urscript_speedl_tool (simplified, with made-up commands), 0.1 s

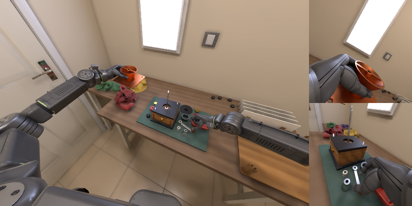R 208 494 316, -43 90 -6, -14 0 99, 16, tips 13 19 105, 13 60 105, 5 36 62, -9 34 55, -18 33 50. L -145 282 525, 97 23 -2, -6 15 -99, 62, tips 11 1 105, 17 -81 107, 4 -67 107, -10 -71 102, -24 -84 88. Base. Camera 573, 0 70 71, 100 0 0

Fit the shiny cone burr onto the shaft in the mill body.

right: speedl(in_tool([0.016, -0.010, 0.005, 0.02, 0.01, -0.06]), a=5)
right: rq_move(202)
right: set_thumb([0.000, 0.000, 0.000])
right: set_index([0.000, 0.000, 0.000])
right: set_middle([0.000, 0.000, 0.000])
right: set_ring([0.000, 0.000, 0.000])
right: set_little([0.000, 0.000, 0.000])
left: speedl(in_tool([0.000, 0.000, 0.000, 0.00, 0.00, 0.00]), a=5)
left: rq_move(104)
left: set_thumb([0.000, 0.000, 0.000])
left: set_index([0.000, 0.000, 0.000])
left: set_middle([0.000, 0.000, 0.000])
left: set_ring([0.000, 0.000, 0.000])
left: set_little([0.000, 0.000, 0.000])
set_base([0.000, 0.000, 0.00])
